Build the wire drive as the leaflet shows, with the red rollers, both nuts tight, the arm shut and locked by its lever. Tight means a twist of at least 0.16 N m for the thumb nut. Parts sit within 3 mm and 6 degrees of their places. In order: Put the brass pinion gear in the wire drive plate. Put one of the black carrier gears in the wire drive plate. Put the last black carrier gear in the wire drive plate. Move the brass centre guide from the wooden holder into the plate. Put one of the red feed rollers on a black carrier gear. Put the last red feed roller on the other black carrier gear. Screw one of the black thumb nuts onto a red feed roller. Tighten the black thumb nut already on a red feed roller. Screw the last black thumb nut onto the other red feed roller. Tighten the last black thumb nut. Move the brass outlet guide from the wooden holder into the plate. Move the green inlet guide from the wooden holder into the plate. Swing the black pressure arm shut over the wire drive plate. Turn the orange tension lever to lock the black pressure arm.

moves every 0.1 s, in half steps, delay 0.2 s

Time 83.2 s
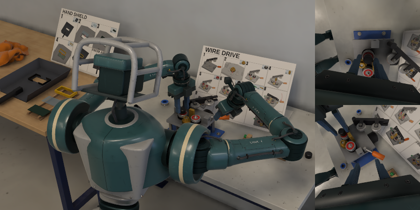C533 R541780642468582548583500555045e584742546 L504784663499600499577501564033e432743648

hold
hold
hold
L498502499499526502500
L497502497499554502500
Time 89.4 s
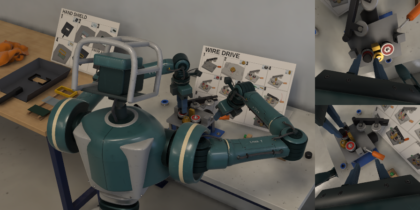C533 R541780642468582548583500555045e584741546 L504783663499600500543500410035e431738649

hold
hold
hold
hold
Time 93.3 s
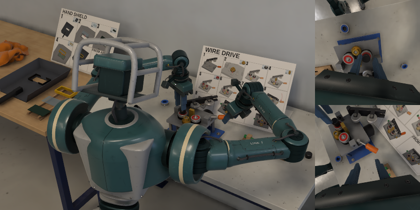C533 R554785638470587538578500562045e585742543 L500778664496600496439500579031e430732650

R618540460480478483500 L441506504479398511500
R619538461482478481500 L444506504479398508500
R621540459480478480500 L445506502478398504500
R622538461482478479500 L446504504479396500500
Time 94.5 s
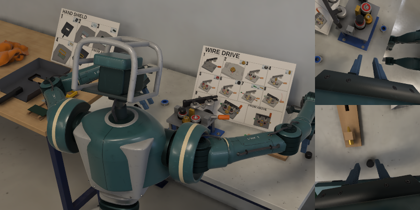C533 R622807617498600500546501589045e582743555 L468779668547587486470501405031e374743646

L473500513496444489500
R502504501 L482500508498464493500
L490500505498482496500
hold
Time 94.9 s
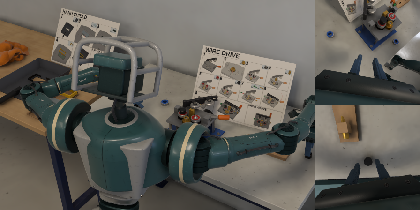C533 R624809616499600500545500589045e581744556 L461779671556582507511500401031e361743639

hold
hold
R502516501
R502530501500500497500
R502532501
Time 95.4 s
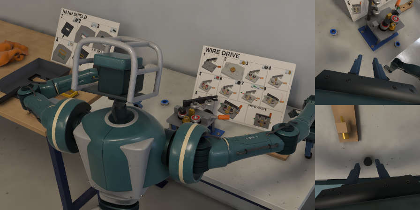C533 R624809617500600500545500589045e581744556 L461779671557582508514500401031e360743639

R502518501
R500508500
hold
hold
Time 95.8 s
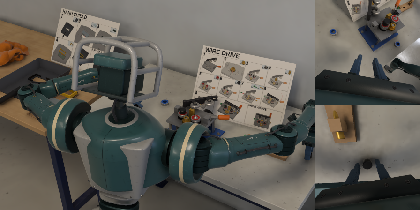C533 R624815617501600500545500589045e580746557 L461779671557582508514500401031e360743639

R500500500500500500460
R500500500500500500460
R500500500500500500460
hold
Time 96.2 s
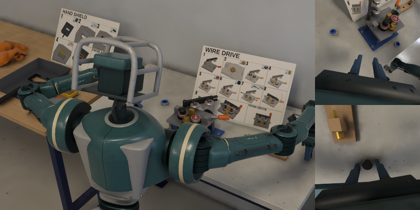C533 R624815617501600500545500589041e580746557 L461779671557582508514500401031e360743639

hold
hold
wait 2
R499480502
R490460505500494500500
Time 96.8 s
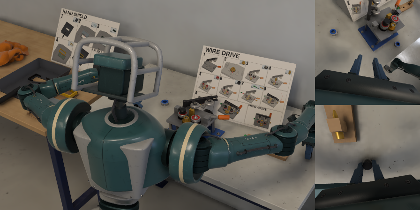C533 R624815617501600500545500589027e580746557 L461779671557582508514500401031e360743639

R465442512500478500500
R436436521500460500500
R413444530499444502500
R398454538499434502500
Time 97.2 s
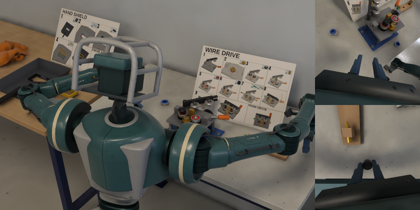C533 R619806618501600500536499593027e582743554 L461779671557582508514500401031e360743639

R391462540499430502500
R389464538500430500500e499480510
R388466540500430500500
R388468540500430500500
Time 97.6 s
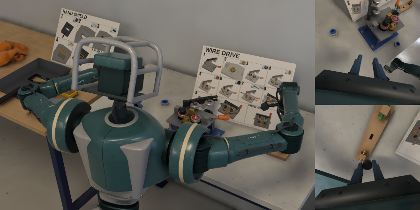C533 R595796626501600500483500599027e583738552 L461779671557582508514500401031e360743639

R388470540499428502500 L500500500
R386472539499428502500
R385472540499428502500
R387474541500428500500
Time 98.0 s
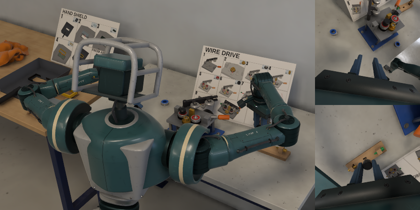C533 R572790634501600500437500577027e580736559 L461779671557582508514500401031e360744639

R387476541502428501500
R385476540502428501500
R386478539500428500500
R388480540500428500500
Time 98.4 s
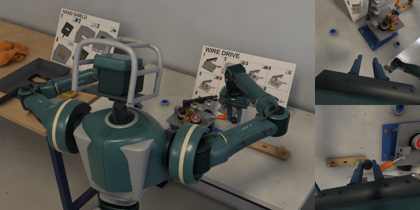C533 R548784642500600501407500536027e574734571 L461779671557582508514500401031e360744639

R388484540500430500500
R396486537500436500500
R415494530500446500500
R439502521502460501500
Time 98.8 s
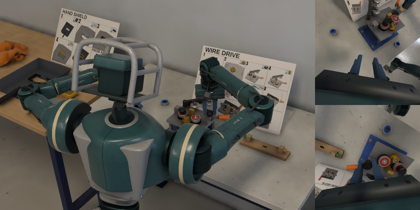C533 R528781649500600501400500491027e566733582 L461779671557582508514500401031e360744639

R468510512502478501500
R488514505
hold
R500504500
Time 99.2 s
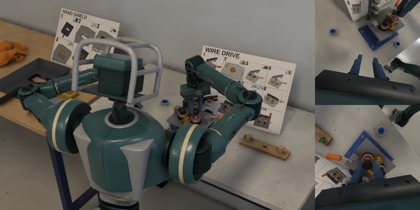C533 R517782653500600501405500467027e558733589 L461779671557582508514500401031e360744639

R500500500500500500500
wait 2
R501504498498500499500
R501510498496500499500
R501512498496500499500
R500510500
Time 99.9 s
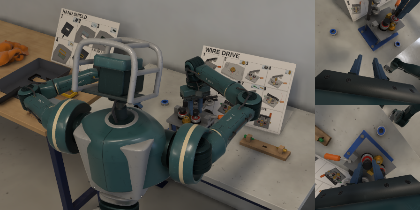C533 R517783653500600501405500467027e557733589 L461779671557582508514500401031e360744639

R502508501
R500508500500504500500
R500506500500526500500
R501502498501556498500
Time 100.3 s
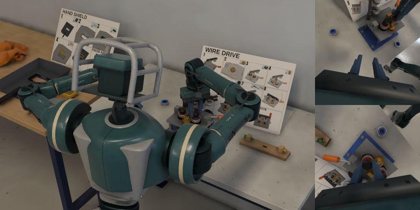C533 R517785653500600499405500467027e557734590 L461779671557582508514500401031e360744639

R501502498500588497500
R501502498500608497500
R501502498500620497500
R501502498500622497500
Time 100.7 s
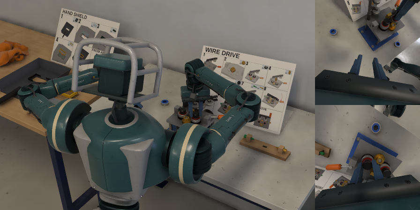C533 R517786653500600499400500503027e557735590 L461779671557582508514500401031e360744639

R501502498500624497500
R501502498500624497500
R501502498500624497500
R501502498500624497500
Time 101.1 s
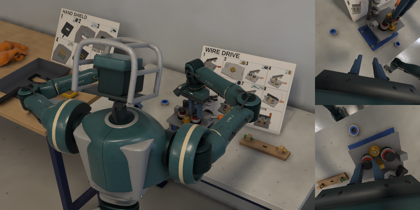C533 R517786653500600499437500578027e557735590 L461779671557582508514500401031e360744639

R501502498498624499500
R501502498498622499500
R501502498500622497500
R501502498500624497500
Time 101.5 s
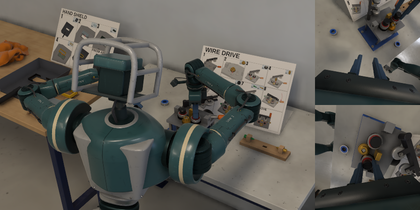C533 R517786653500600499521500598027e557736590 L461779671557582508514500401031e360744639

R501502498498624499500
R501500498500622497500
R501500498500622497500
R501500498500624497500
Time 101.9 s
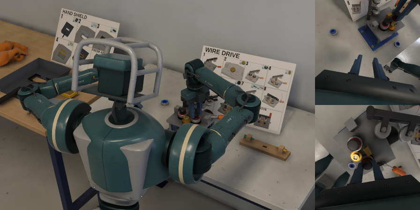C533 R517786653500600499593500537027e557736590 L461779671557582508514500401031e360744639

R501500498500624497500
R501500498500622497500
R501500498500622497500
R501500498500624497500
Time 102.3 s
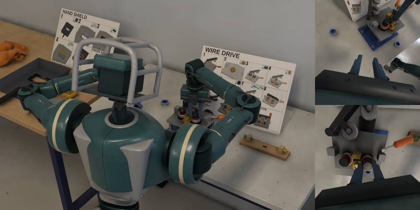C533 R517786653500600499593500462027e557737590 L461779671557582508514500401031e360744639

R501500498500624497500e499496502
R501500498500622497500
R501500498500624497500
R501500498498620499500
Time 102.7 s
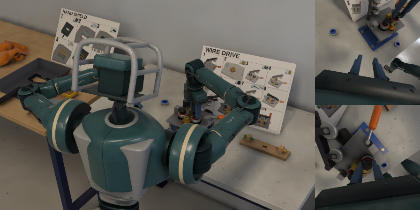C533 R517786653500600500520500402027e557737590 L461779671557582508514500401031e360743639

R501500498498602499500
R501500498498576499500
R501500498498544499500
hold
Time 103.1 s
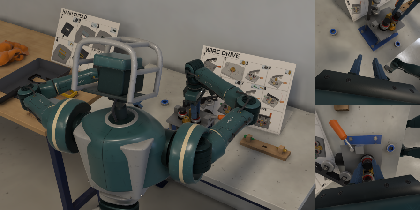C533 R517786653500600500445500416027e557738590 L461779671557582508514500401031e360743639

hold
hold
R501500498498500499510
R501500498498500499505
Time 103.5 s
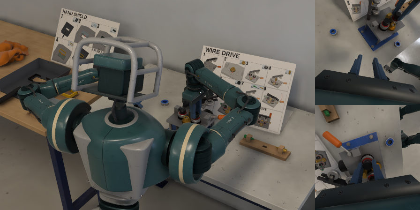C533 R517786653500600499435500424027e556738590 L461779671557582508514500401031e360743639

hold
R499498502500498500500
R499496502
R500490500
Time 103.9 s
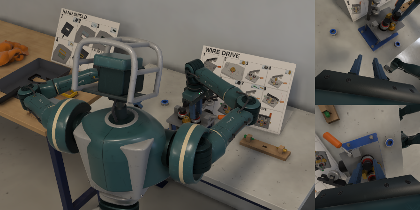C533 R517786653501600499435500424032e556738590 L461779671557582508514500401031e360743639

R500488500500486500500
R500490500500460500500
R500494500499430502500
R498498499499402502500
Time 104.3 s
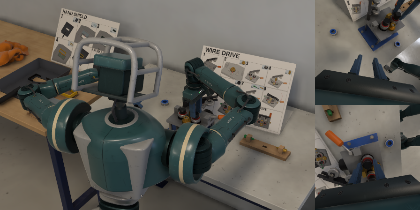C533 R517784653501600499440500420032e556737590 L461779671557582508514500401031e360743639

R500500500499386502500
R500500500500380500500
R500500500499380502500
R500500500499378502500
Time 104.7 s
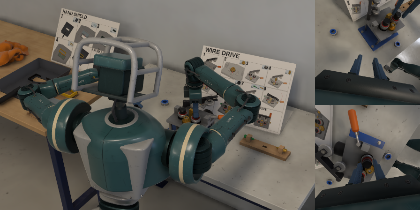C533 R517784653501600499517499401032e556736590 L461779671557582508514500401031e360743639

R500500500500380503500
R500500500500380503500
R500500500499378502500
R499500502500380500500
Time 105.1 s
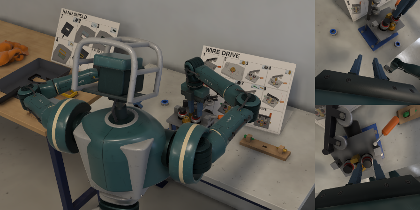C533 R517784653500600499586499449032e557735590 L461779671557582508514500401031e360743639

R500500500500378500500
R500500500499378502500
R500500500499380502500
R500500500500378503500
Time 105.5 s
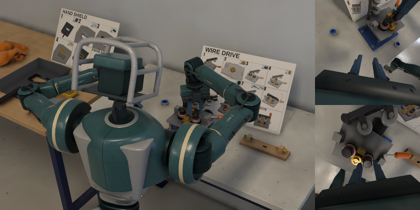C533 R517784653501600499595499532032e556735590 L461779671557582508514500401031e360743639

R500500500500380503500
R500500500499382502500
R500500500500380500504
R500500500499380502500
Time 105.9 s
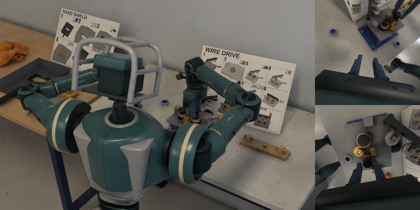C533 R517784653500600499547501588032e557734590 L461779671557582508514500401031e360743639

R500500500499380502500
R500500500499380502500
R500500500500390500500
R500500500500412500500
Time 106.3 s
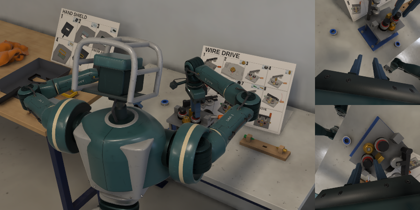C533 R517784653500600499454501589036e557734590 L461779671557582508514500401031e360743639

R500500500500440500500
R500502500500472500500
R500506500
R500512500
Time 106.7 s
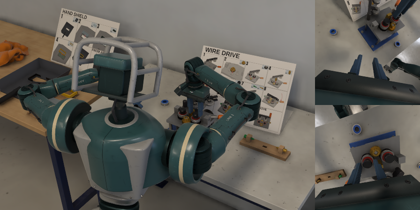C533 R517784653501600499420501559036e557734590 L461779671557582508514500401031e360743639

R500512500500500500478
R500508500
hold
hold
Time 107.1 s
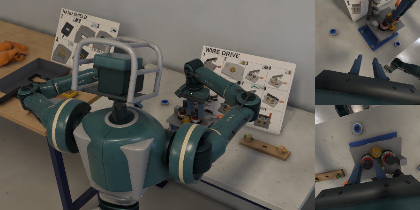C533 R517786653501600499419501559028e557735590 L461779671557582508514500401031e360743639

hold
hold
R500500500500514500500
R500500500500540500500
R500500500500570500500
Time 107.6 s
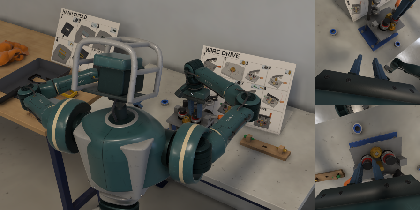C533 R517786653501600499421501562027e557735590 L461779671557582508514500401031e360743639

R500500500500598500500
R501500498501614498500
R501500498501622498500
R501500498501622498500
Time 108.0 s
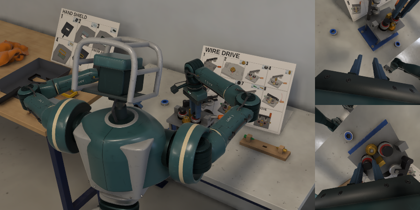C533 R517786653501600499473501596027e557735590 L461779671557582508514500401031e360743639

R501502498501622498500
R501502498501620498500
R501502498501622498500
R501502498500622497500
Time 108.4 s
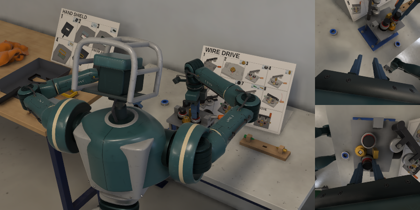C533 R517786653500600499546501589027e557736590 L461779671557582508514500401031e360743639

R501502498500620497500
R501502498500622497500
R500502497500620497500
R500502497501620496500
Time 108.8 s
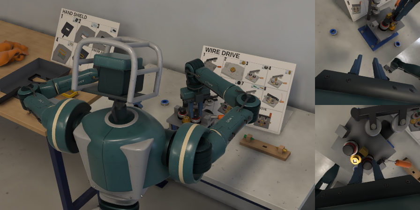C533 R517786653500600499598501522027e556736590 L461779671557582508514500401031e360743639

R500502497500620497500
R500502497500620497500
R500502497497620497500
R500502497498622499500
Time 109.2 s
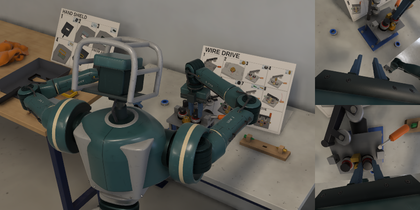C533 R517786653500600500581500441027e557737590 L461779671557582508514500401031e360743639

R500502497498620499500
R500502497498620499500
R498502499498622499500
R498502499498610499500
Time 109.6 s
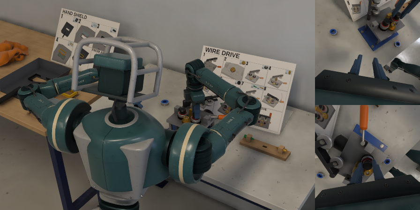C533 R517786653500600500496500400027e557738590 L461779671557582508514500401031e360743639

R498502499498588499500
R498502499498558499500
R498502499498528499500
hold
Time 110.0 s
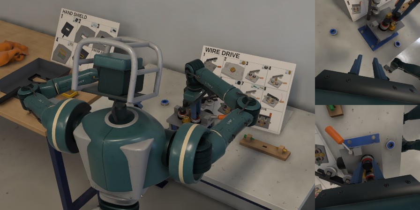C533 R517786653501600500438500422027e556739590 L461779671557582508514500401031e360743639

hold
R500502500500498500510
R500502500500498500505
R500500500
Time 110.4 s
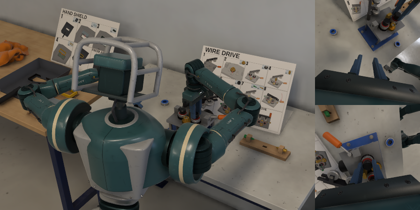C533 R517786653501600499435500424031e556739590 L461779671557582508514500401031e360743639

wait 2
R500492500
R500486500500496500500
R500486500500474500500
R500492500499446502500
